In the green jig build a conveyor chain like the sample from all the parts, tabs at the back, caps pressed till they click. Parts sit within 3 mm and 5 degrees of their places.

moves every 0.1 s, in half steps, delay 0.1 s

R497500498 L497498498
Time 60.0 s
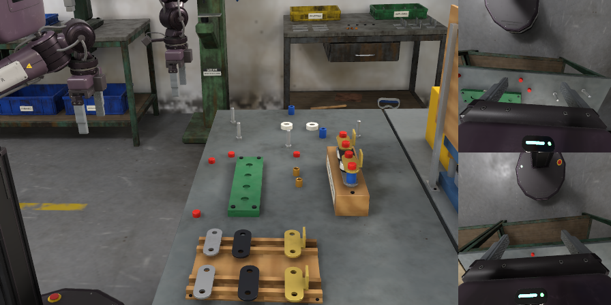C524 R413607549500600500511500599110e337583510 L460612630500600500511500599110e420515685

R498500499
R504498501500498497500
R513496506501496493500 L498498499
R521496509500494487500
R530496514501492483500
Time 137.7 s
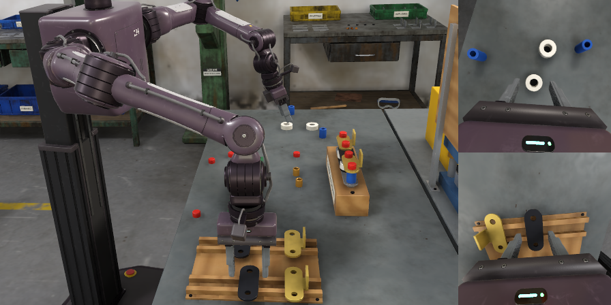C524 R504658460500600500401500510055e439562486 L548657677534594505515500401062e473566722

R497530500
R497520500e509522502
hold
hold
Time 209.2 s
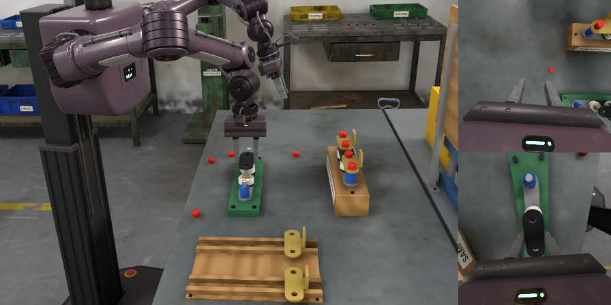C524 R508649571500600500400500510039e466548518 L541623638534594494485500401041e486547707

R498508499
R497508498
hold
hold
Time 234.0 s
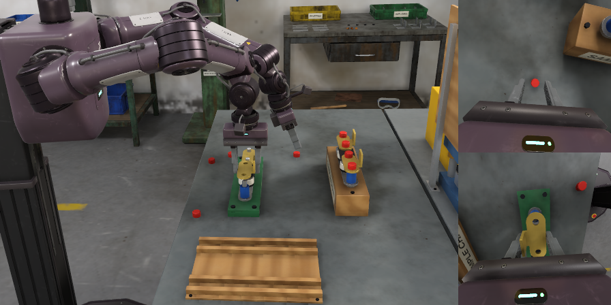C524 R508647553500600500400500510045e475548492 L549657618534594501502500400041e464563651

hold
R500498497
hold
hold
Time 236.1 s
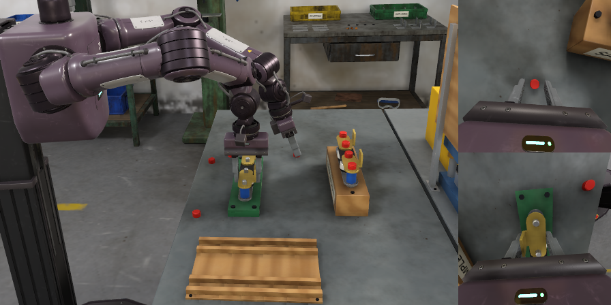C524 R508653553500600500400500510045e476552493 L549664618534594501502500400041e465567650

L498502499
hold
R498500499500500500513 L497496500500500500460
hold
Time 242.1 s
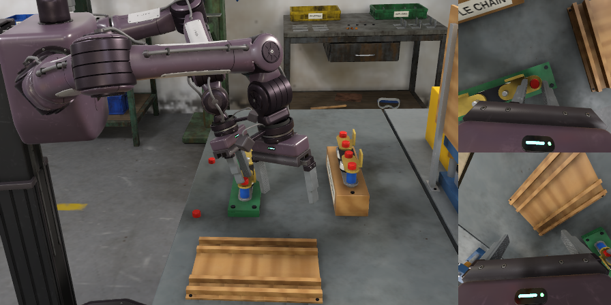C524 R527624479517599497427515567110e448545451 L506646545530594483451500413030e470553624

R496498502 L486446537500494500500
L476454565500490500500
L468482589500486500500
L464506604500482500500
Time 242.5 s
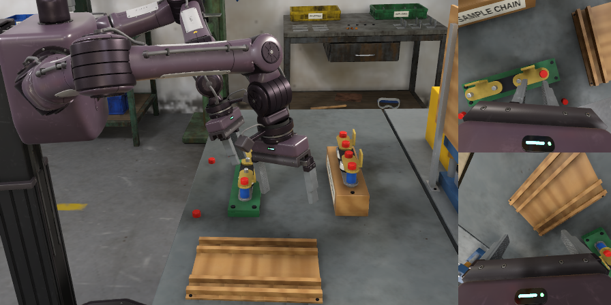C524 R526624479517599497427515567110e448545451 L501638557531594486458500409040e467549637

L463512608500482500500e473500583
L461512607500482500500e465498582
L460510606502482501500
L461510604502482501500
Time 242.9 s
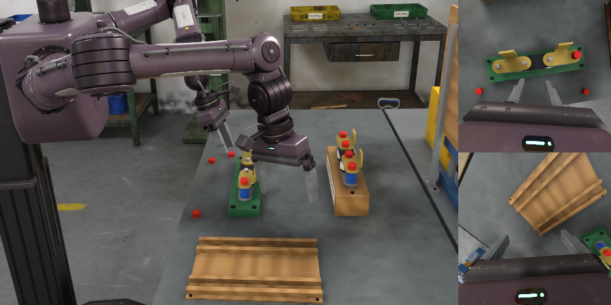C524 R527624479517599497427515567110e448545451 L493640581533594490471500404041e459549656

L461510607500482500500
L461514607499482502500
L461518607500482500500e426518577
L469532588502486501500
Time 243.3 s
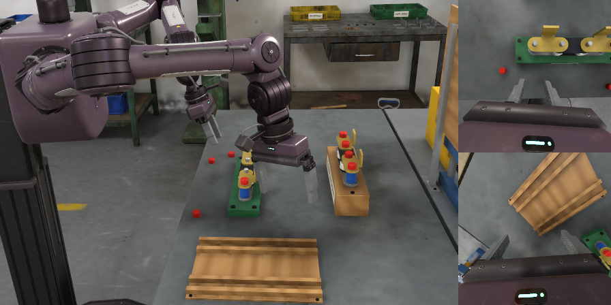C524 R526624479517599497427515567110e448545451 L485644604534594494485500401041e444552675

L478554557502492501500
L489562530500496500500
L497550510
L499528502
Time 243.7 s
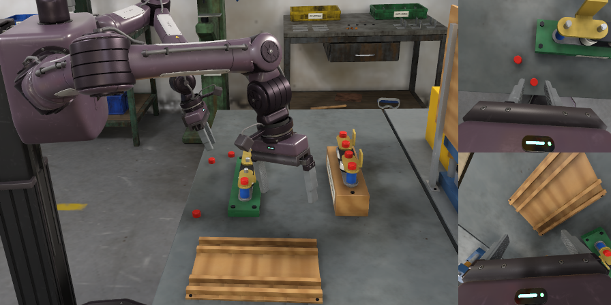C524 R527624479517599496427515567110e448545451 L483655612534594496489500401041e439559681

L497510500
hold
hold
hold
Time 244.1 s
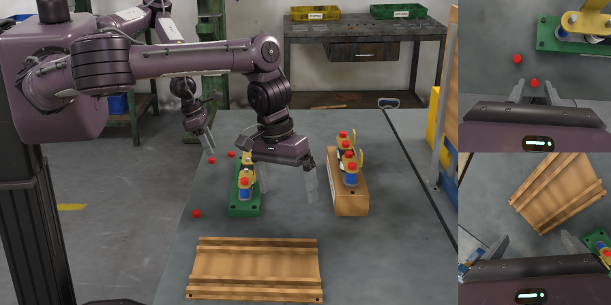C524 R526624479517599496427515567110e448545451 L482657612534594496489500401041e439560680

hold
hold
L500500497
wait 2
L499498502
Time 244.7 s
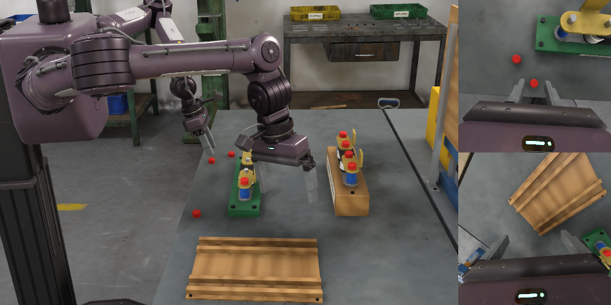C524 R527624479517599496427515567110e448545451 L483657612534594496488500401041e440560680

hold
L499500502
L497506500
L497514500
L496524502
L496532502
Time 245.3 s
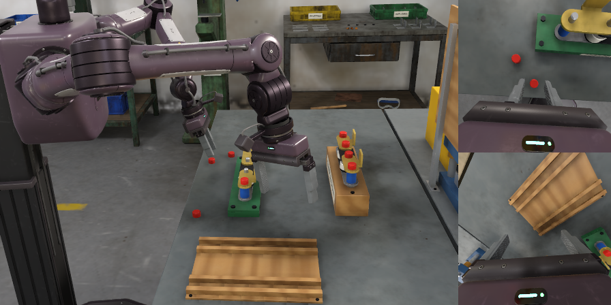C524 R526624479517599496427515567110e448545451 L483659612534594496488500401041e440562680

L496530502e511506493
L499518502e513502493
L497508500e508502496
L497502500500500500500e504504498
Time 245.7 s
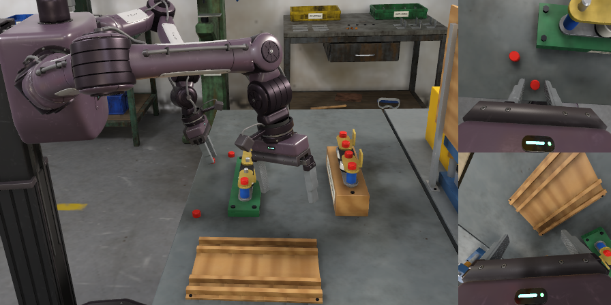C524 R527624479517599496427515567110e448545451 L483665612534594496489500401041e442563679

Le504502498
L499498502500500500460
hold
hold
hold
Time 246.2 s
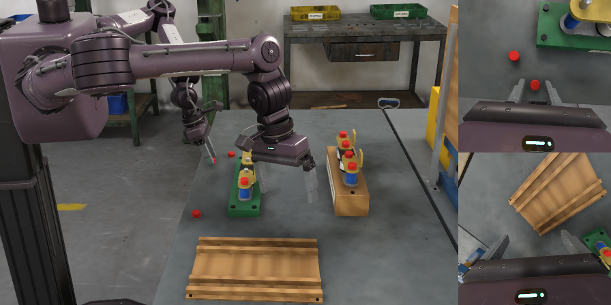C524 R527624479517599496427515567110e448545451 L483665612534594496489500401041e442563679

hold
hold
hold
hold
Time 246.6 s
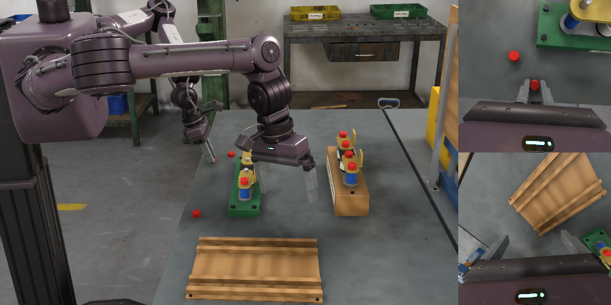C524 R527624479517599496427515567110e448545451 L483665612534594496489500401020e442563679

L497498500
L497488500
L498472499
L501450493
L506432487
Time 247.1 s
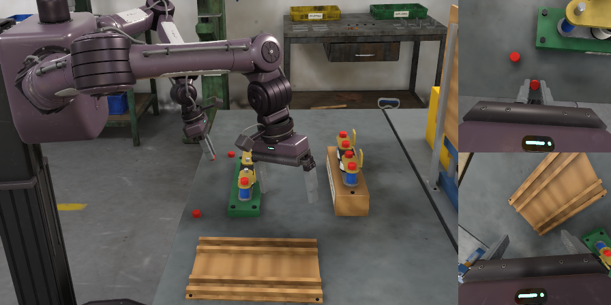C524 R527624479517599496427515567110e448545451 L483659612534594496489500401020e441560679

L518434461500508500500
L531446435500516500500
L539456421502520501500
L541462415500520500500e557472431
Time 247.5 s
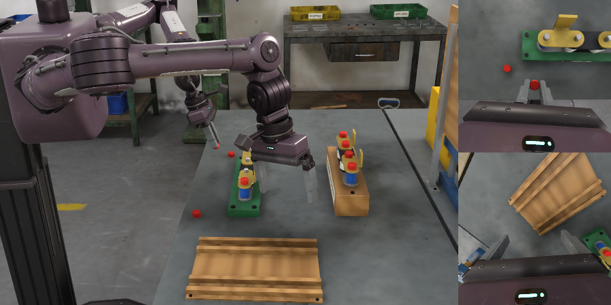C524 R527624479517599496427515567110e448545451 L489646599533594493479500402020e449554671

L541466413500518500500
L540466414498518499500
L539466416498520499500
L539466419498520499500
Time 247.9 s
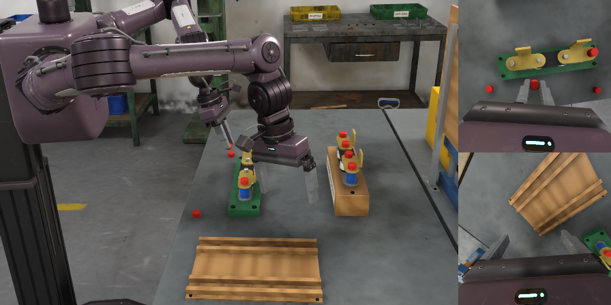C524 R527624479517599496427515567110e448545451 L498639580532594488465500406020e459549656

L540470417500520500500
L538478420500520500500e527490430
L527510440498514499500e522502443
L516540467498506499500e519524464
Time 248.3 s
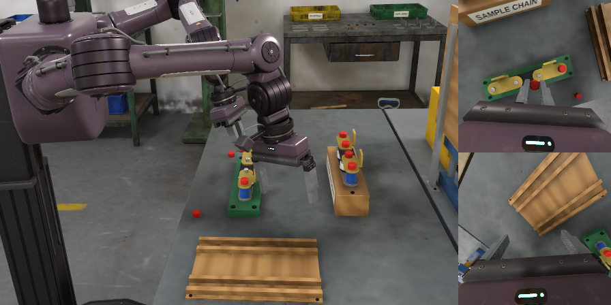C524 R527624479517599497427515567110e448545451 L507636563529594484453500412020e465548642

L506546489498502499500
L500532500
L498514503
L496504502
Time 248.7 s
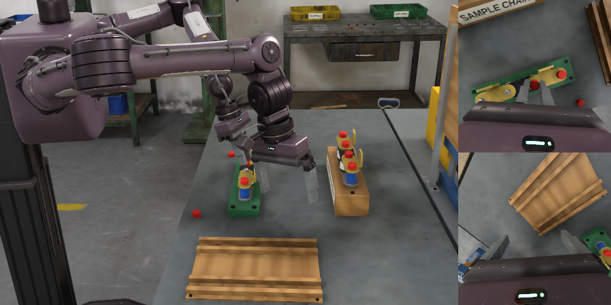C524 R527624479517599496427515567110e448545451 L508644561530594483452500412020e467552640

hold
hold
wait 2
L498498503
L496498505
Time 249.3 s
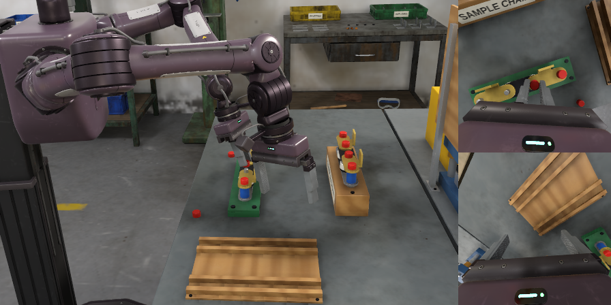C524 R527624479517599497427515567110e448545451 L508644561530594484452500412020e467552640

hold
hold
hold
L500504500
L500510500
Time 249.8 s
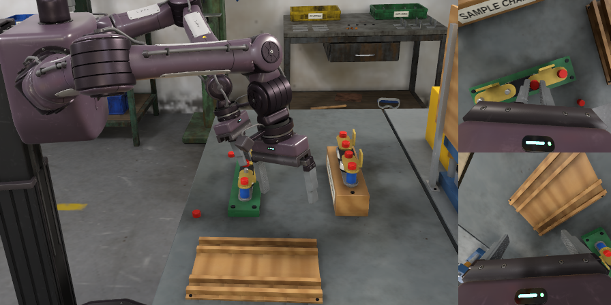C524 R527624479517599497427515567110e448545451 L508644562530594484452500412020e467552640

L497512500
L496510502
L498510503
L499510502
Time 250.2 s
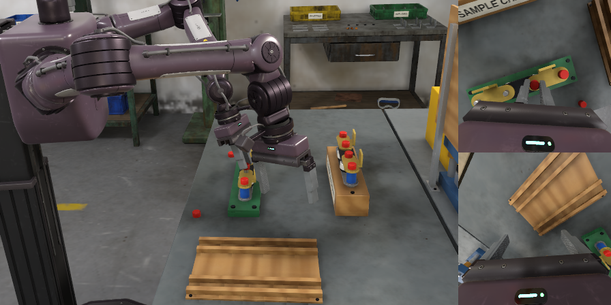C524 R527624479517599497427515567110e448545451 L508647561530594483452500412020e467554639

hold
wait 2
L498498503500500500510
hold
hold
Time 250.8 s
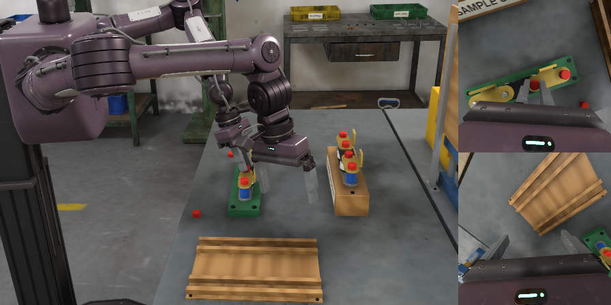C524 R527624479517599497427515567110e448545451 L508648561530594484452500412020e468554639

hold
hold
hold
L497496500
L497486500
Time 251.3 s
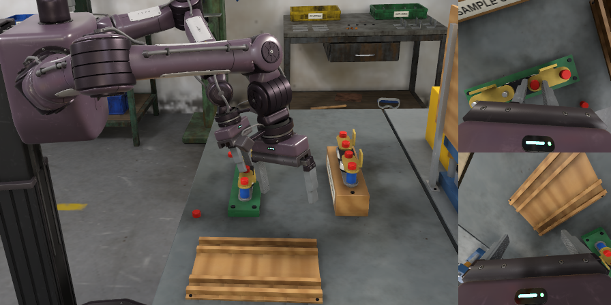C524 R527624479517599497427515567110e448545451 L508648562530594484452500412030e468554639

L496474505500500500511
L495456519500496500500
L491444537500492500500
L488464567500484500500
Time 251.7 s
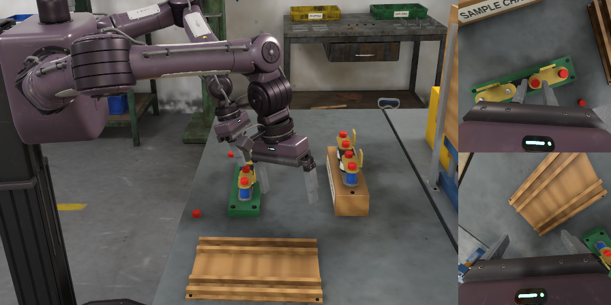C524 R527624479517599497427515567110e448545451 L507641564530594484454500411030e465550643

L484492592500478500500e471494566
L482508603500476500500e465498570
L482512603500474500500
L482512600500474500500
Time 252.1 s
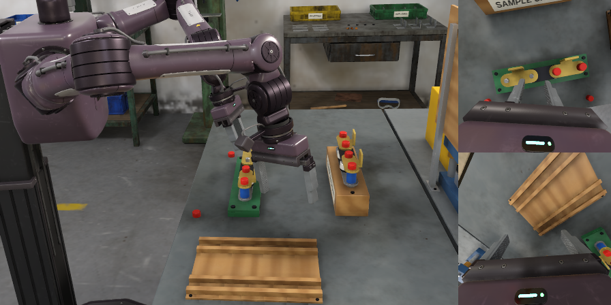C524 R527624479517599497427515567110e448545451 L504639584532594489469500405041e457549659

L482512600500476500500
L481512602500476500500
L481512602500476500500
L482518600503474500500e447510550
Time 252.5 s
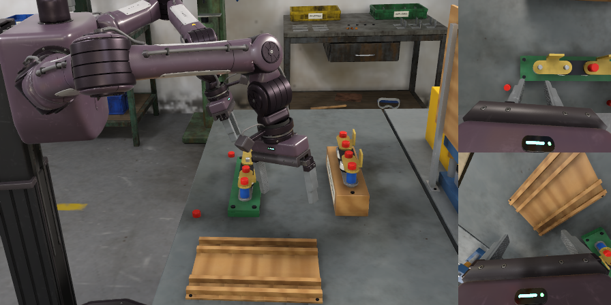C524 R527624479517599497427515567110e448545451 L501642606534594495487499401041e445553674

L485528590503474500500
L488546560500484500500
L494560531
L496552512
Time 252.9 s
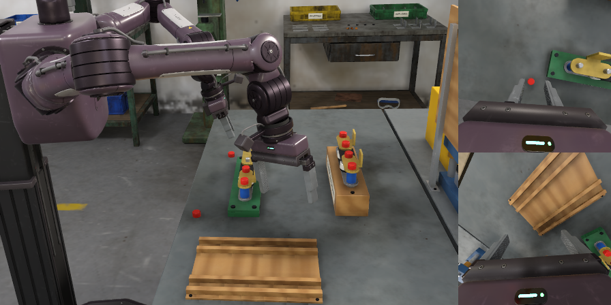C524 R526624479517599496427515567110e448545451 L498650622534594500502500400041e438558681

L499532502
L498516499
hold
hold
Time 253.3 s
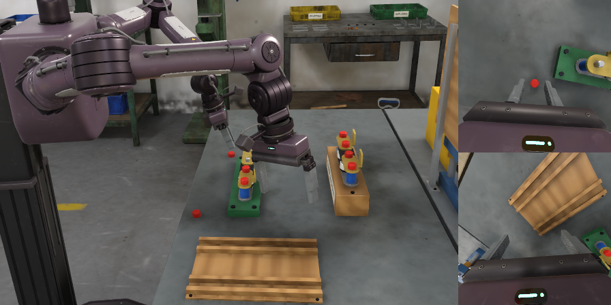C524 R527624479517599496427515567110e448545451 L498657623534594501502500400041e439560680

hold
L497498500
hold
L497502500
L497508500
L497520500
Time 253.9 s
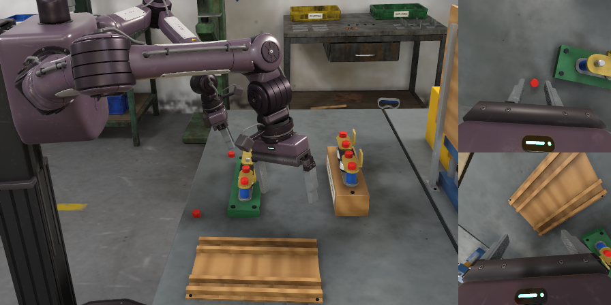C524 R527624479517599496427515567110e448545451 L498657623534594501502500400041e439560680

L499530502
L499532502
L497524500
L497512500
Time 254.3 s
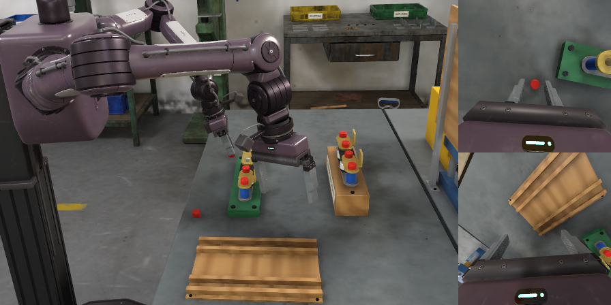C524 R527624479517599496427515567110e448545451 L498664623534594501502500400041e441563680

hold
hold
L499498502500500500460
hold
hold
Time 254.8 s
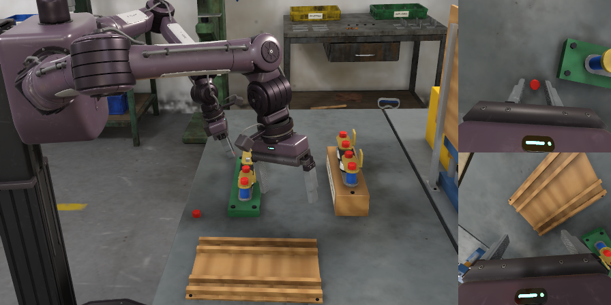C524 R526624479517599496427515567110e448545451 L498665623534594501502500400041e441564680

hold
hold
hold
L497498500
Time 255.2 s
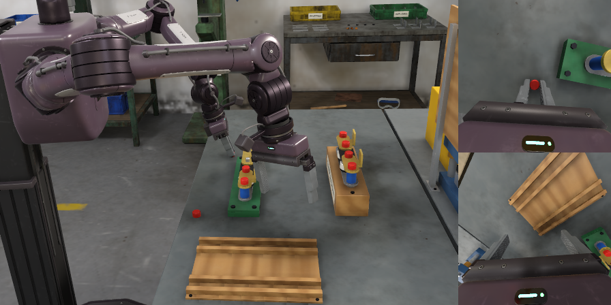C524 R527624479517599496427515567110e448545451 L498665623534594501502500400020e441564680

L497488500e505492497
L498472499e502482497
L499448494
L502430484500502500500
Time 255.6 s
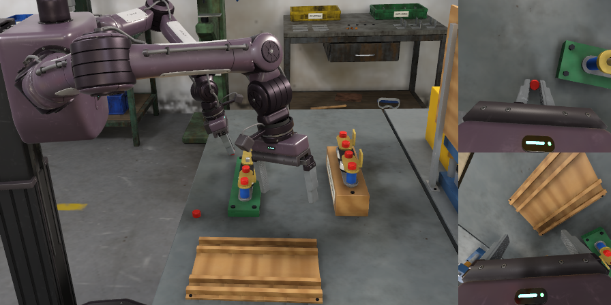C524 R527624479517599496427515567110e448545451 L498660622534594501502500400020e440560680

L509430459500510500500
L516442431502520501500
L521452415502524501500
L524456409500524500500e552472444
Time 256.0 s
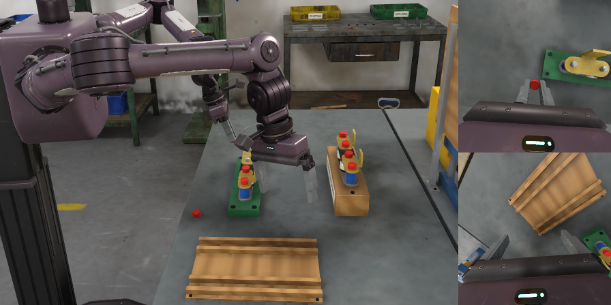C524 R526624479517599496427515567110e448545451 L501646611534594497492500400020e447554673

L522458408498524499500e547472440
L521458409498524499500
L519462411500524500500
L519470415500522500500
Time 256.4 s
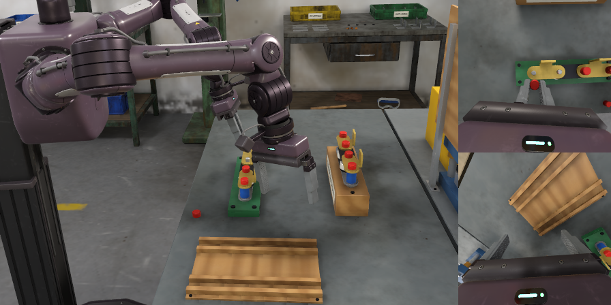C524 R527624479517599496427515567110e448545451 L506637591533594491474500404020e457549660

L515506436498516499500
L508540461498510499500
L503544487
L500530500
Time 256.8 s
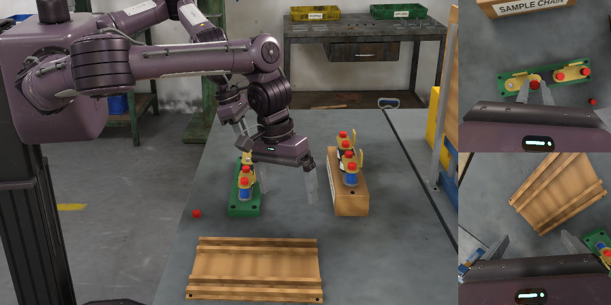C524 R527624479517599497427515567110e448545451 L509641578531594488463500407020e462552652

L496514502
L496504502
hold
hold
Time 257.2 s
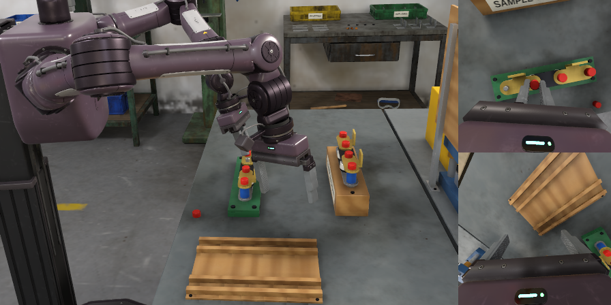C524 R526624479517599496427515567110e448545451 L509644578532594487463500407020e462553652

L499504502
L498510503
L498512503
L499510502
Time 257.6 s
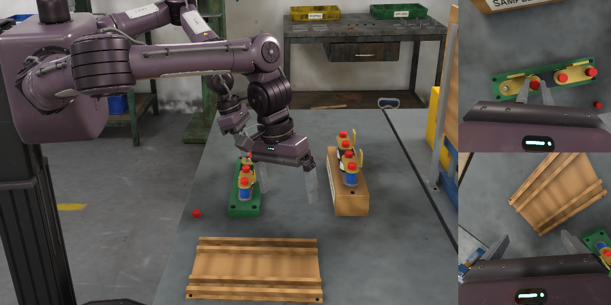C524 R527624479517599497427515567110e448545451 L509645578532594488463500407020e463554652

L499510502
L498510503
L496506502
Le502496494
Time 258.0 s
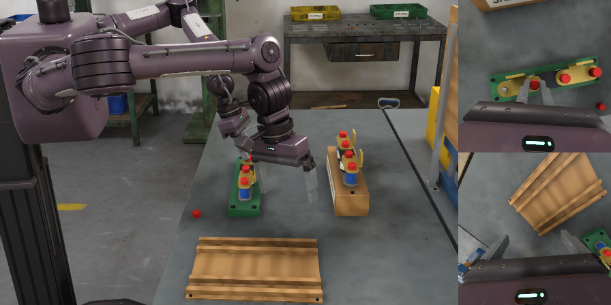C524 R527624479517599497427515567110e448545451 L509648579532594488463500407020e463555652

hold
L499498502
L499498502500500500510
hold
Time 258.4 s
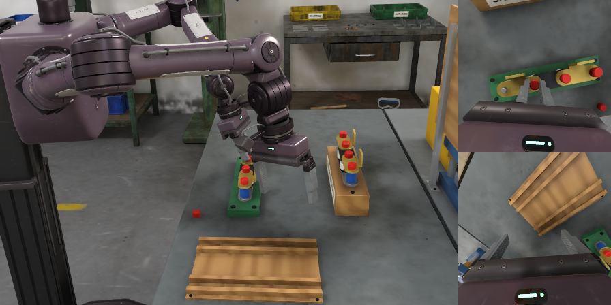C524 R527624479517599497427515567110e448545451 L509648578532594488463500407020e463554651

hold
hold
hold
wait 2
L496486502
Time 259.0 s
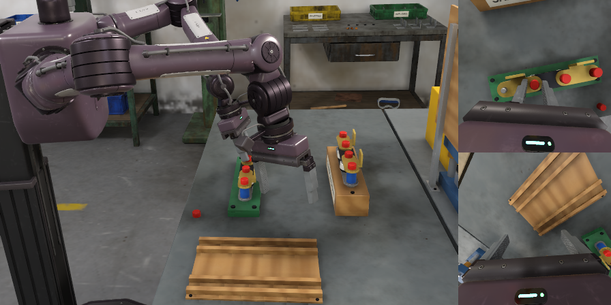C524 R527624479517599497427515567110e448545451 L509648578532594488463500407030e463554651

L496470499500500500511
L485452483498504499500
L469446462498510496500
L450468440498516496500
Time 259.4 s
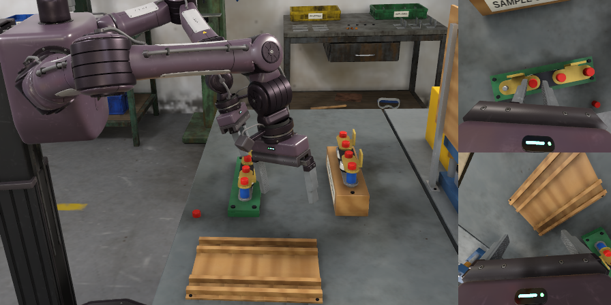C524 R527624479517599496427515567110e448545451 L507640576532594486461500408035e462550651

L437496422497520495500
L432512415496522492500
L432514415496522492500e522504441
L430512414495522493500
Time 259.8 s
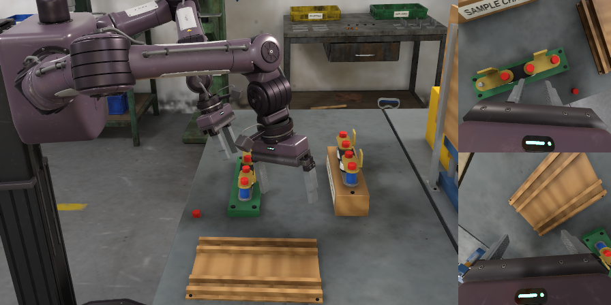C524 R527624479517599497427515567110e448545451 L494640559534592479448500415041e466550640

L429512416495522493500
L430516417494522495500
L437524422494522495500
L454544446495514496500
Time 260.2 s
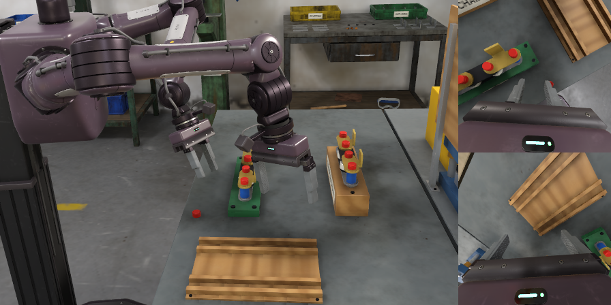C524 R526624479517599497427515567110e448545451 L479643540534589470434500425041e470554626

L472562470498506499500
L487556490
L496538499
L498518503
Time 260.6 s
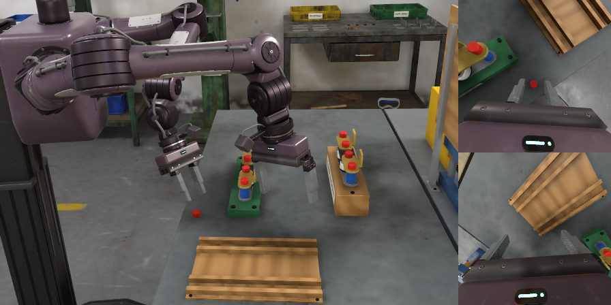C524 R527624479517599497427515567110e448545451 L475655533534589468431500428041e471561620

hold
hold
hold
L499504502
